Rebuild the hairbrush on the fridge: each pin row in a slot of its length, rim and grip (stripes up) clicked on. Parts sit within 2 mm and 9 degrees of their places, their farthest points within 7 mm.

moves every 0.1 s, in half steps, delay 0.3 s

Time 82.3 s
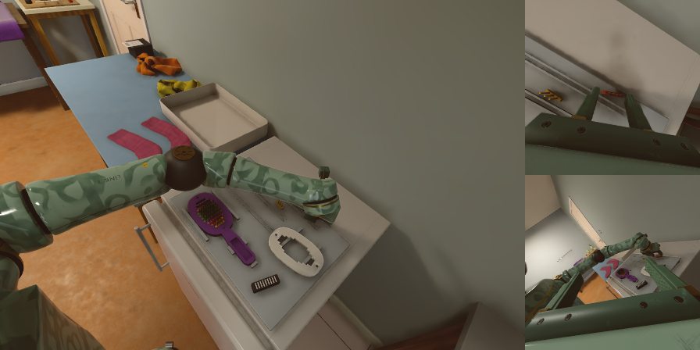C547 R537568235474505597590538522110e530620134 L553648351523588540587500450046e477590330

hold
hold
L511506503501500502492
hold
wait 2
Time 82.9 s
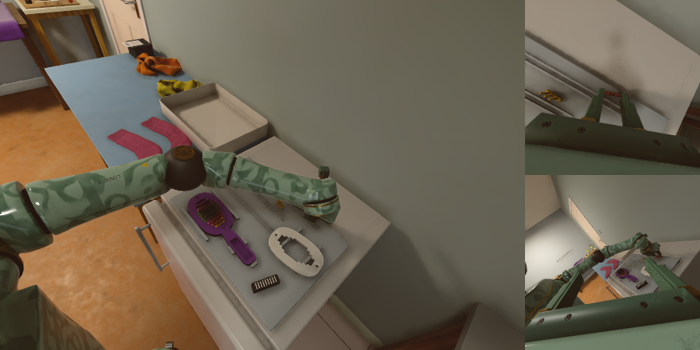C547 R537568235474505597590538522110e530620134 L553648351523588541587500450029e477590330

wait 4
L513496502
L513482502
L511466503
L506458506498502501500
L490464506498512501500
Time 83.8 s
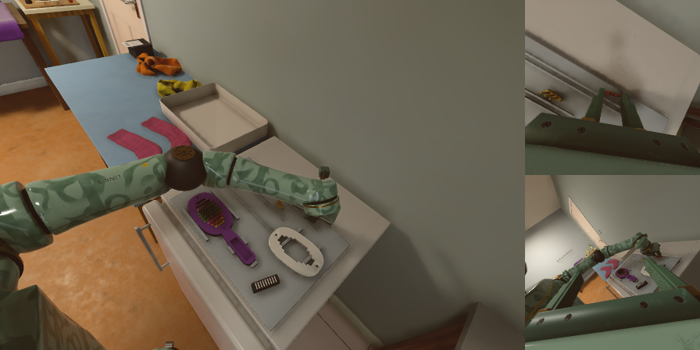C547 R537568235474505597590538522110e530620134 L553648351523588541587500450029e477589330

L470474504500526500500
L436490506500544500500
L408500507499562503500
L390506509498574504500
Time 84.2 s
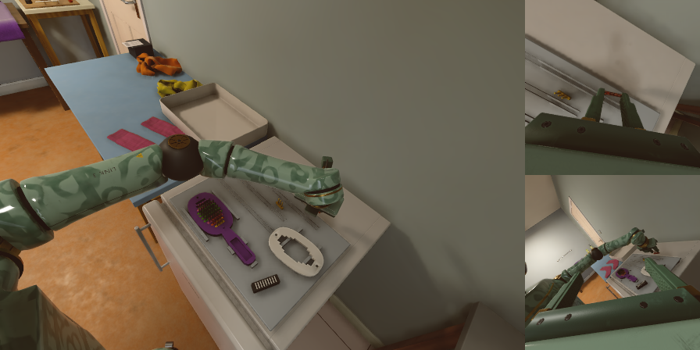C547 R538568235474505597590538522110e530620134 L552639351525588540585500447029e475584334

L380506508497580502500
L377506505498582501500
L373506507498584501500
L377504505498582501500
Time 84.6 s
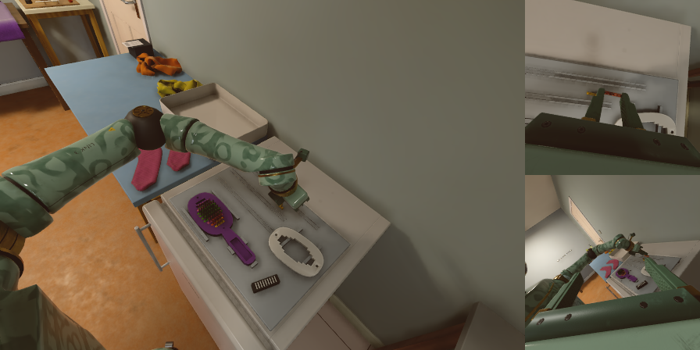C547 R537568235474505597590538522110e530620134 L532637352539588527556501417029e450582353

L375504506498584501500
L377504505498584501500
L378504504498582501500
L392504503498574501500
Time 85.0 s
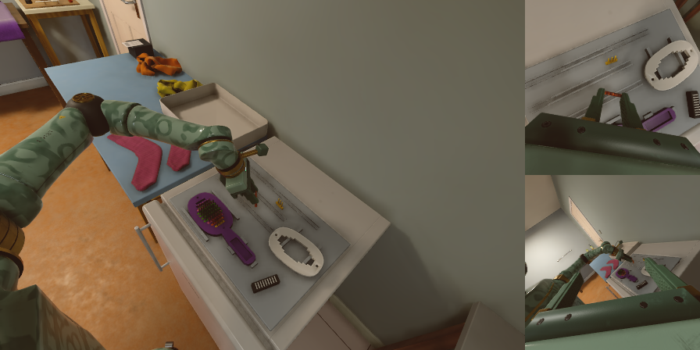C547 R537568235474505597590538522110e530620134 L504637354547588500499501400029e416583361

L409506501497564502500
L439516500497546502500
L467524499498526501500
L489530497501512502500
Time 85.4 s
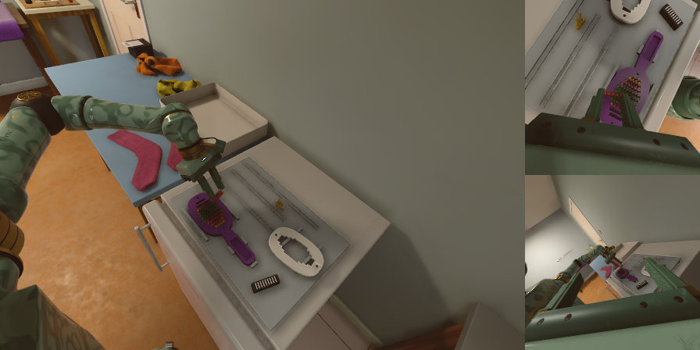C547 R537568235474505597590538522110e530620134 L478637355539588474444501417029e393582358

L502530496
L508526498
L506518499
L506512499
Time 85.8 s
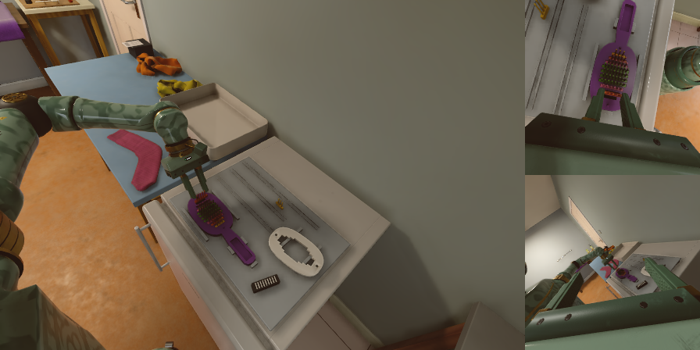C547 R537568235474505597590538522110e530620134 L468640355532588465426500432029e388583356

hold
hold
hold
hold
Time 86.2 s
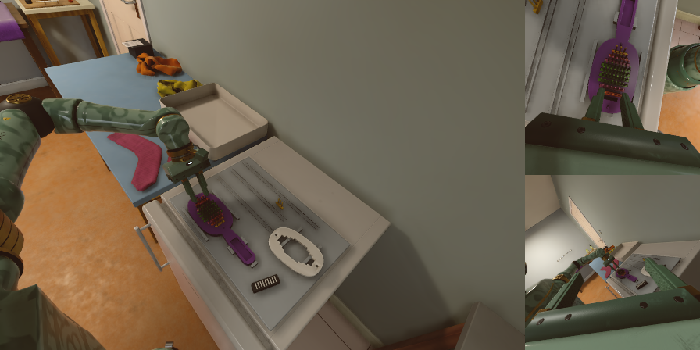C547 R537568235474505597590538522110e530620134 L468644355532588466426500433029e389583357

hold
hold
L506502499
hold
L506504499
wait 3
L504506500
L504508500
L505510497
L505512497
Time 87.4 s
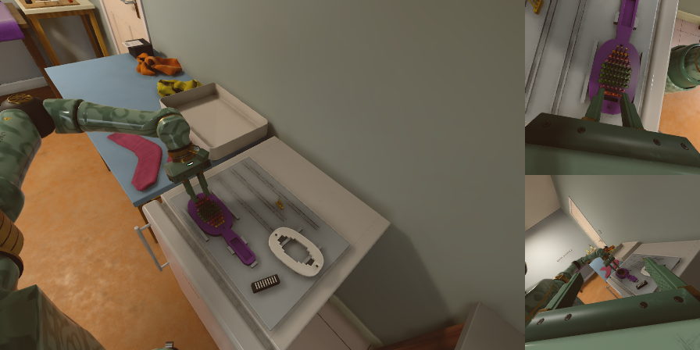C547 R537568235474505597590538522110e530620134 L469644355532588466426500432029e389583357

L504512500
L504512500
L503512498
L503512498
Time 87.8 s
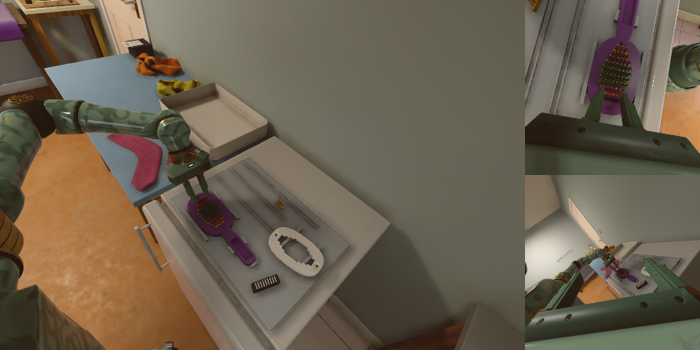C547 R537568235474505597590538522110e530620134 L469645354532588466426500432029e389584357

hold
L503502498500500500500
hold
L506502499
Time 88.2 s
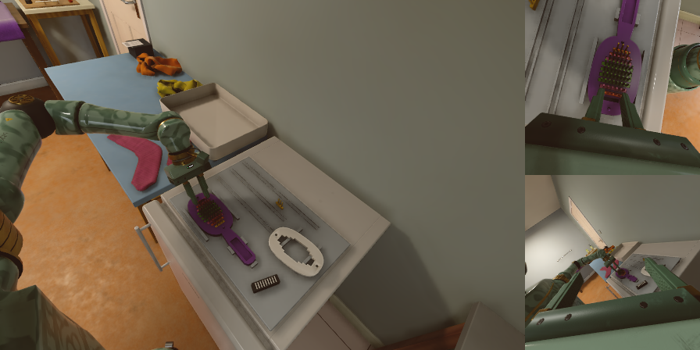C547 R537568235474505597590538522110e530620134 L469646355532588465426500432029e389584357

hold
hold
hold
hold
L503504498499502503500
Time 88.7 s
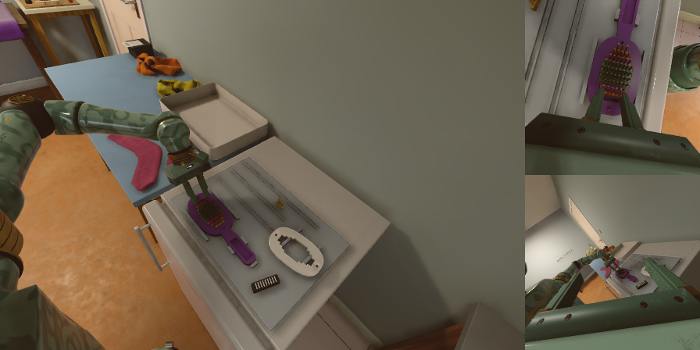C547 R537568235474505597590538522110e530620134 L469646355533588466426501432029e389584357

L503506498
L506508499
L506508499
hold
hold
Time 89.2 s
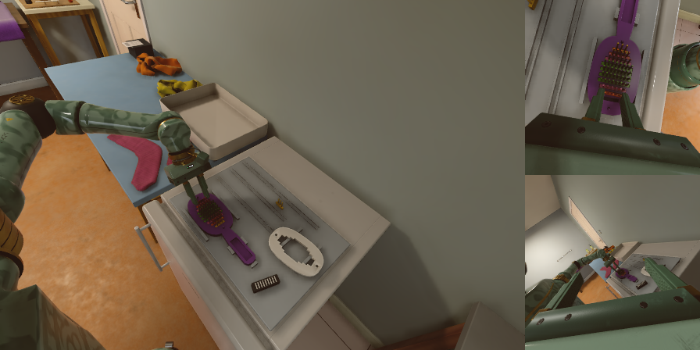C547 R537568235474505597590538522110e530620134 L469646355532588465426500433029e389584357

L503502498500500500500
hold
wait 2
L506502499500500500510
L506502499500500500507
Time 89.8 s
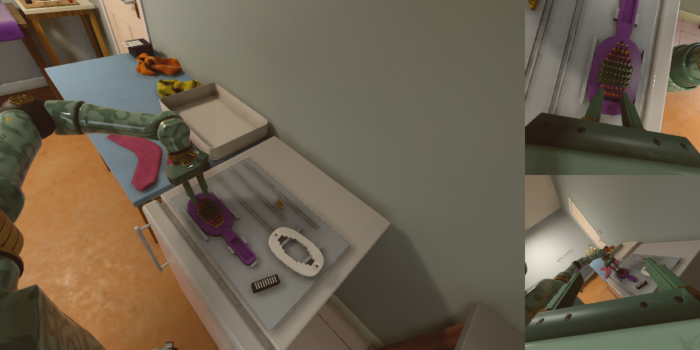C547 R537568235474505597590538522110e530620134 L468646354532588465426501433029e389584357

hold
L503504498
hold
L504504500499500503500
hold
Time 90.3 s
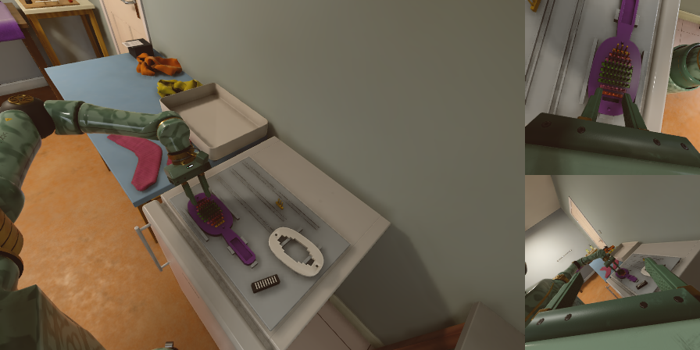C547 R537568235474505597590538522110e530620134 L469646354533588466426501433036e389584357

hold
hold
L503500501
L500494504
L496484509
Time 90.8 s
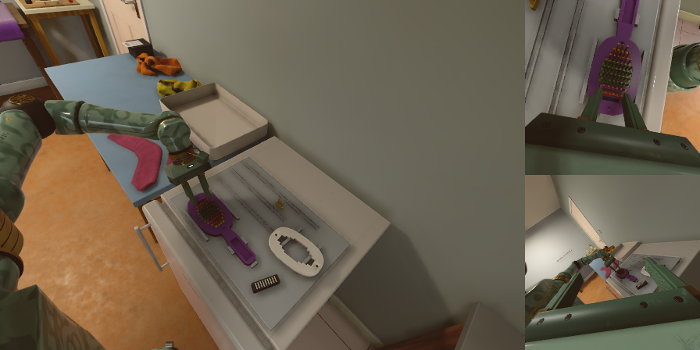C547 R537568235474505597590538522110e530620134 L469646355532588466426500433036e389584357

L499476510498496501500
L521476508498480501500
L551484504499462503500
L585498502499440503500
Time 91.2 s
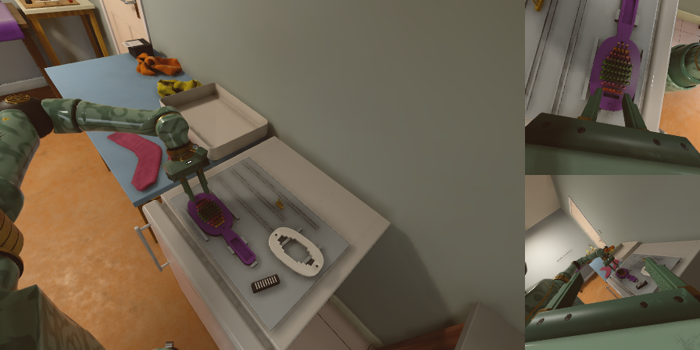C547 R537568235474505597590538522110e530620134 L467643356532588466427500432036e388583356

L611506498501422502500
L622508496501414502500
L623508495501412502500
L626510495501410502500
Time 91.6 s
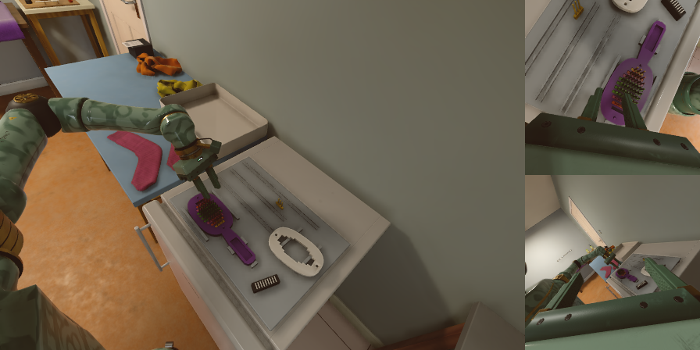C547 R537568235474505597590538522110e530620134 L480640357541588478454499411036e392583358

L623510495501412502500e579502503
L617508496501416502500
L604506497503426501500
L574506499502448499500
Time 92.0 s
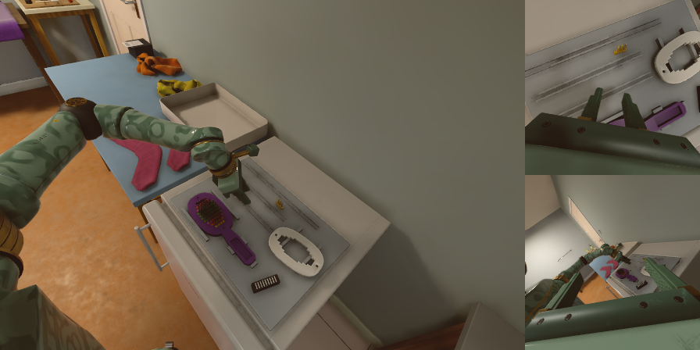C547 R537568235474505597590538522110e530620134 L505641356545589507518499402036e414586361

L542506500500472500500
L518506503500488500500
hold
hold
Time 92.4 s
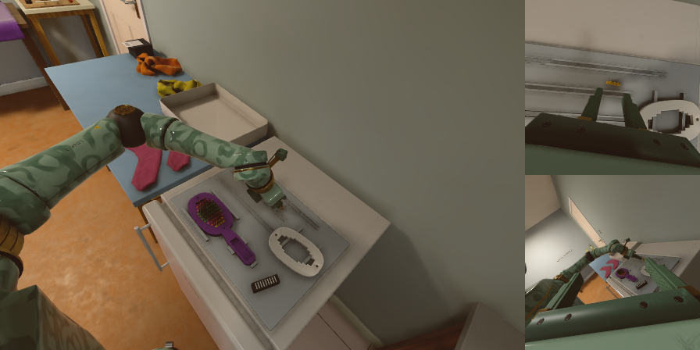C547 R538568235474505597590538522110e529620134 L523641355536589526560499420036e441586357

hold
hold
hold
L505506504
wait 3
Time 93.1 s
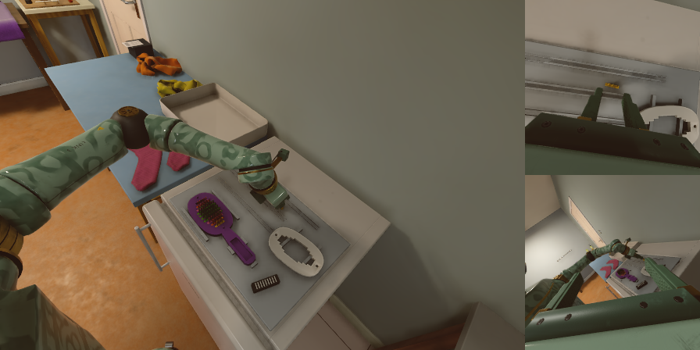C547 R537568235474505597590538522110e529620134 L524641355536589528562500421036e444586356

L509512504501502502500
L514522508
L518528510500502500500
L518528510500502500500
L514526508
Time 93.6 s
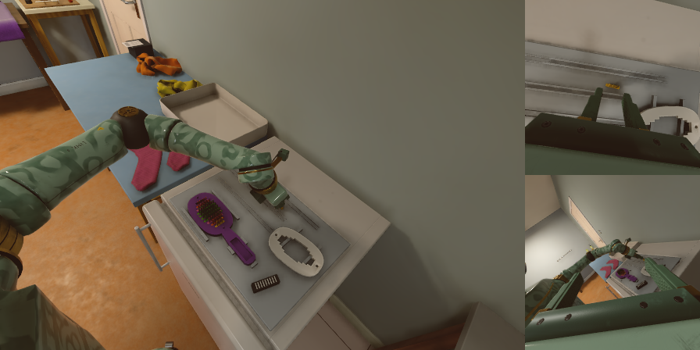C547 R537568235474505597590538522110e529620134 L524642356536589528561500421036e444586356

L513520506
L510514505
L507510503
L507508503
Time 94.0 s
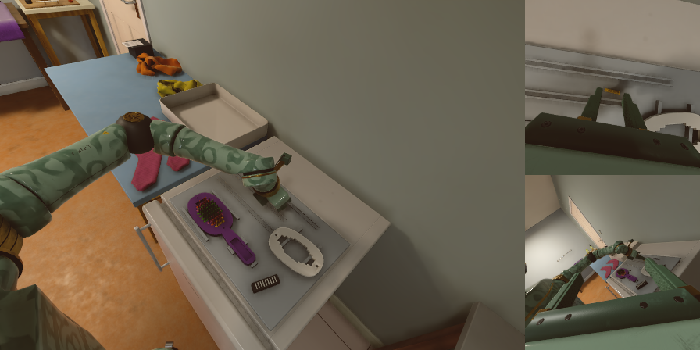C547 R537568235474505597590538522110e529620134 L527647358536589528561500420036e445589355

hold
hold
L506506501500500500477
hold
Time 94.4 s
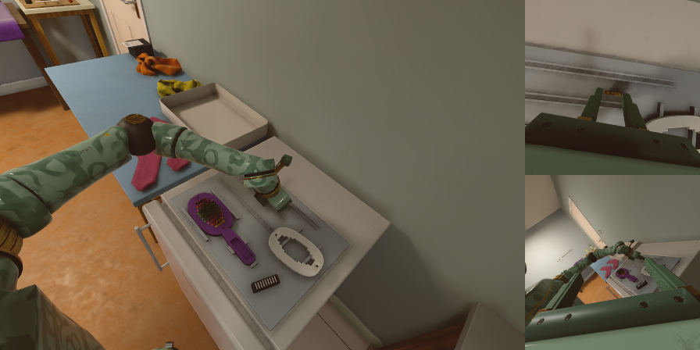C547 R537568235474505597590538522110e529620134 L527648358536589528561500420036e446590354

hold
L506504501
hold
L506504501498500501492
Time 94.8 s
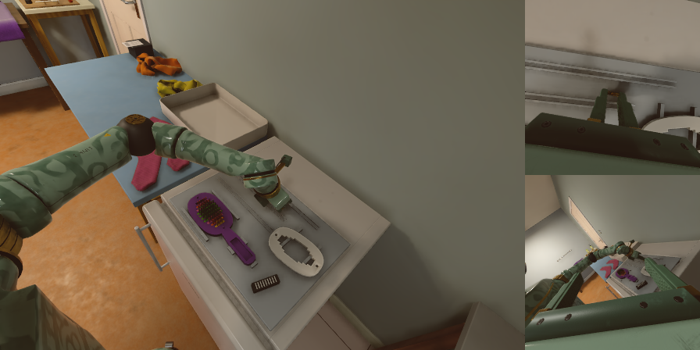C547 R537568235474505597590538522110e529620134 L527649358536589528561500420019e446590354

hold
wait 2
L506494501
L504482500
L504466500500502500500
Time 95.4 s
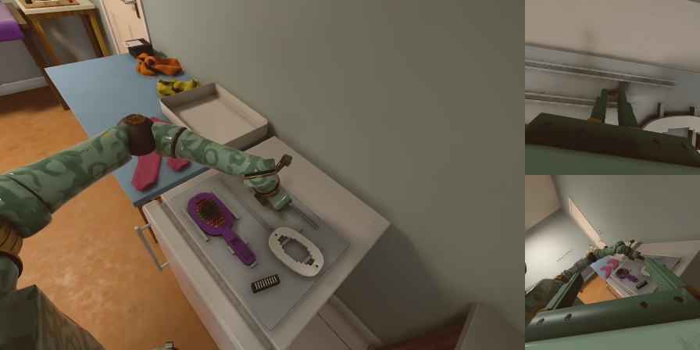C547 R537568235474505597590538522110e529620134 L527649358536589527561500420018e446590355

L500458500501506502500
L481464500499518503500
L454476502498536501500
L424490502498556501500
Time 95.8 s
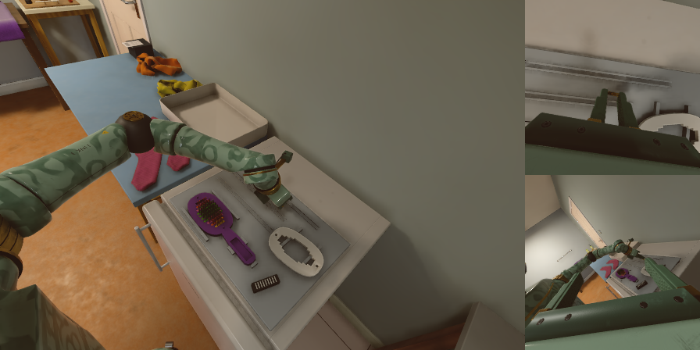C547 R537568235474505597590538522110e529620134 L527644358536589528560500420018e445588355

L400498501498574501500
L387504499498582501500
L386504497498584501500
L386504497498586501500
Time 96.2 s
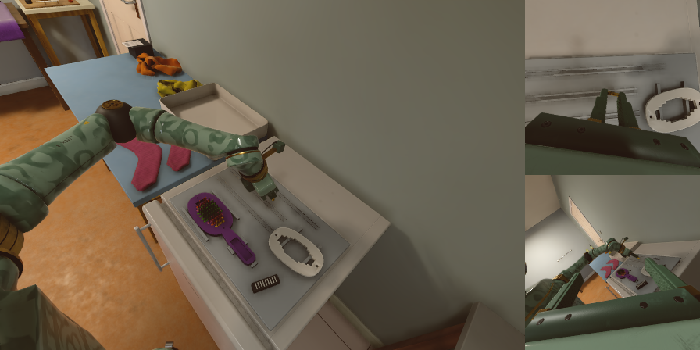C547 R537568235474505597590538522110e529620134 L517637358542589518538501408018e432584359

L387504496497584502500
L387506496497584502500
L396508495498578501500
L425514497498558501500
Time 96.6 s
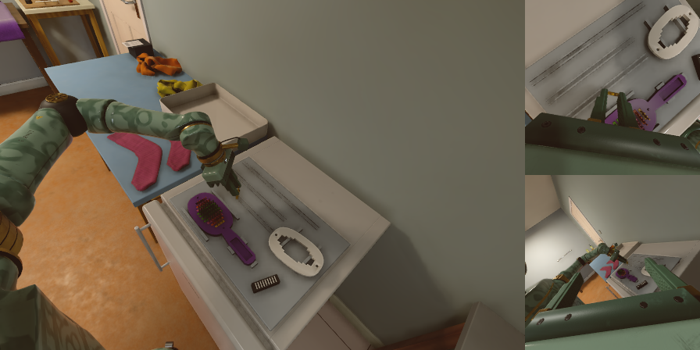C547 R537568235474505597590538522110e529620134 L491637358544589491478502402018e403584360

L457522496497536502500
L483530496498518504500
L500530496
L505526497
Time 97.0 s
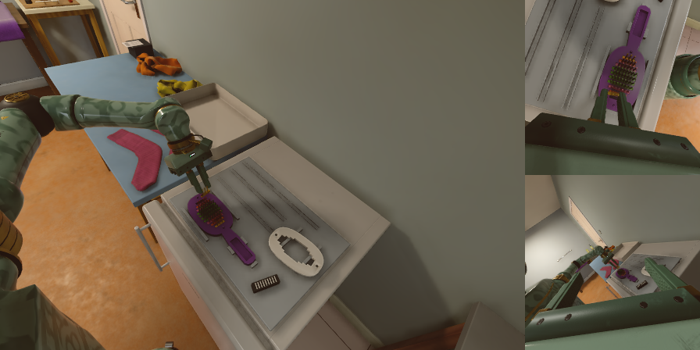C547 R537568235474505597590538522110e529620134 L469638358534589470431501427018e389583357

L506520499500500500500
L506512499
hold
hold
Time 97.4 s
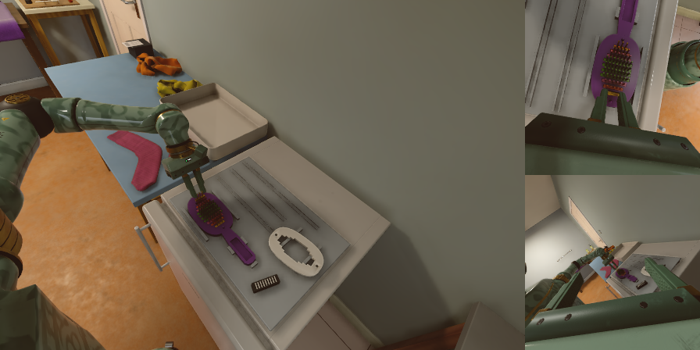C547 R537568235474505597590538522110e529620134 L467643357530589467426500433018e388583356

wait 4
L504502495
hold
hold
hold
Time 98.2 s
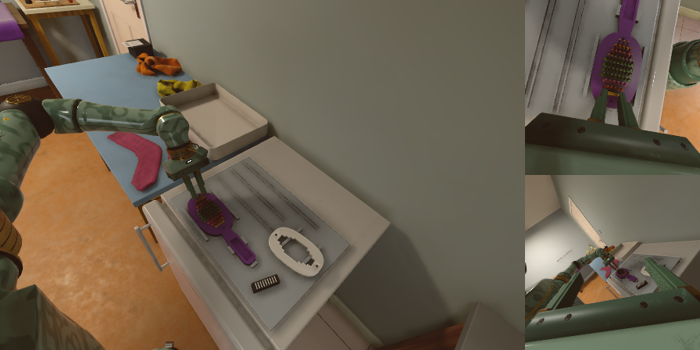C547 R537568235474505597590538522110e529620134 L467644357530589467426500433018e389584356

hold
L505506497
L505510497
L503512498
L503512498
L503512498
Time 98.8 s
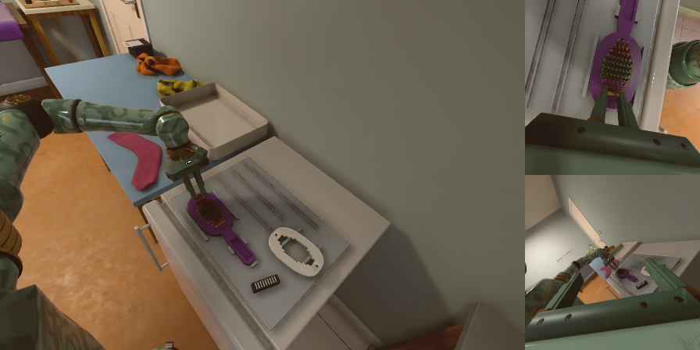C547 R537568235474505597590538522110e529620134 L467644357531589467426500433018e388584356

L503512498
L504514500
hold
L505506497
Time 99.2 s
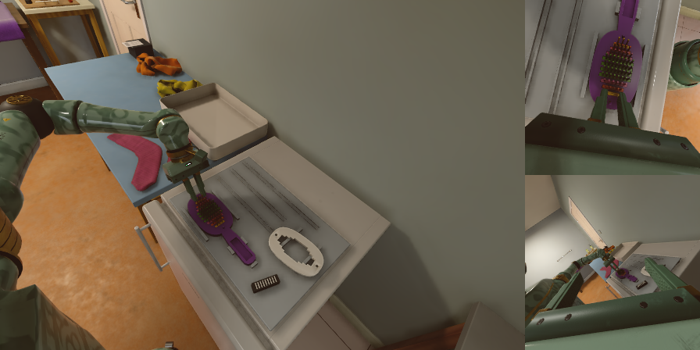C547 R537568235474505597590538522110e529620134 L467646356531589467426500433018e388584356

hold
hold
L503506498499500503510
L504506500501500502507
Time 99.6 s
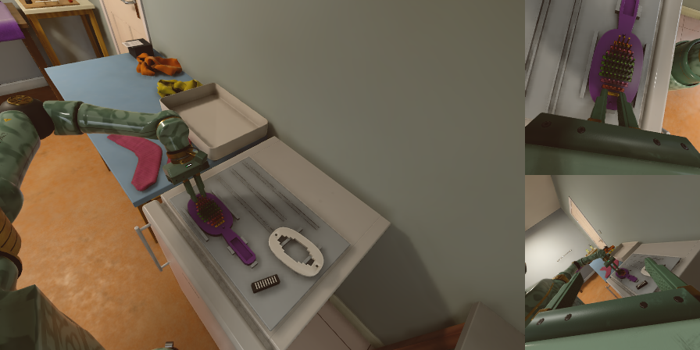C547 R537568235474505597590538522110e529620134 L467647356531589467426501433018e388584356

hold
hold
L505502497498500501500
hold
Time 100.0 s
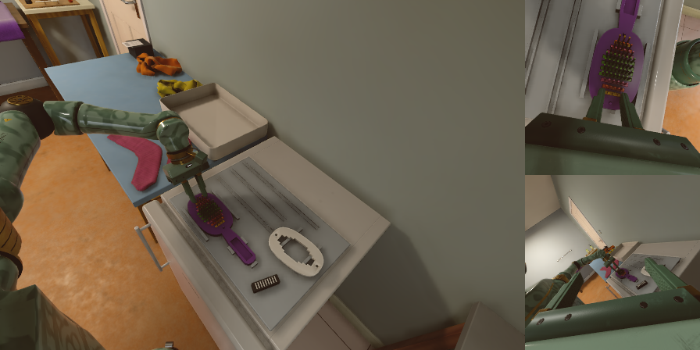C547 R537568235474505597590538522110e529620134 L467647357531589467426501433025e388584356

hold
L501494502
L499484506
L495472508
L498466508
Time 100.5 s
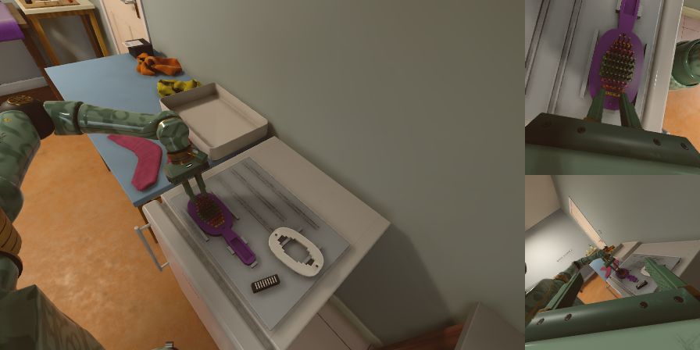C547 R537568235474505597590538522110e529620134 L467647357531589467426500433025e388584356

L518470498
L543482483501498502540
L579494464501496502540
L609502448500494504540e539496514
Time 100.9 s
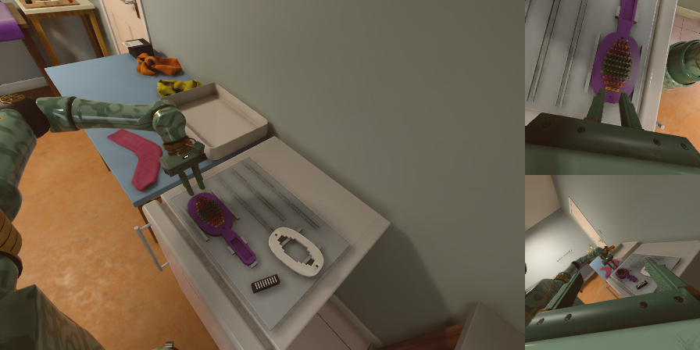C547 R537568235474505597590538522110e529620134 L465640358531589467426501432025e387583356

L624508438500492504540e561498515
L630508437501492502524e562506509
L627508436501492502500e566508504
L631508434501492502500
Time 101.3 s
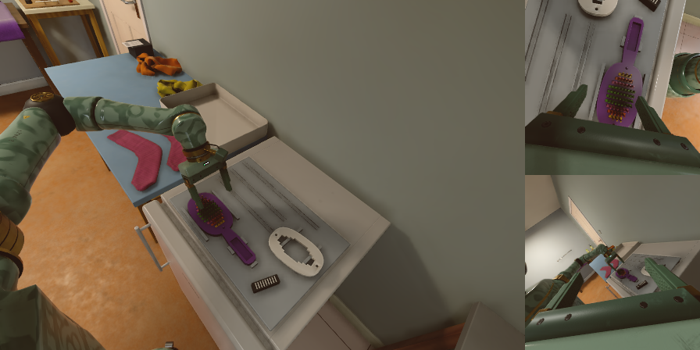C547 R537568235474505597590538522110e530620134 L483638350530590469429500430101e400583360

L633508437503492501500
L631508438503492501500
L616508445500492500500
L600508453500494500500
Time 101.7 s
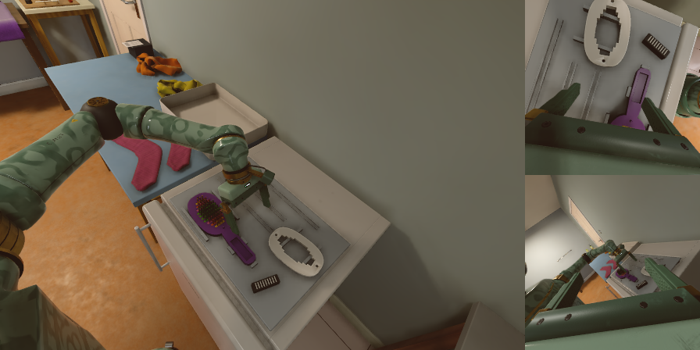C547 R537568235474505597590538522110e530620134 L510639335530591471433499426110e427584360

L569506472
L539506488
R508504498 L518504498
L509504504500498500500
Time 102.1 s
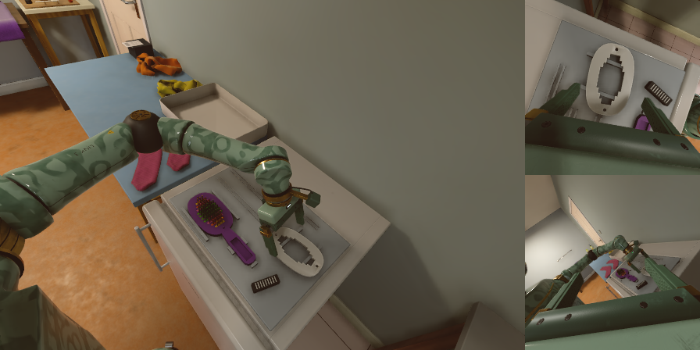C547 R537568235474505597590538522110e530620134 L532640323530591473436499423110e451586352

hold
hold
hold
hold
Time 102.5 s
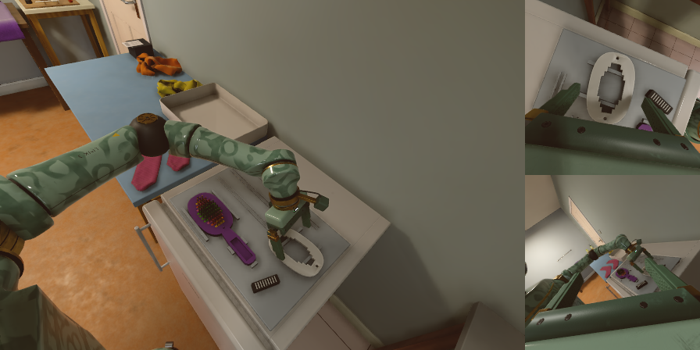C547 R537568235474505597590538522110e530620134 L534640323531591474437499423110e456586350

hold
L508506505
hold
L507504503
L506504501
hold
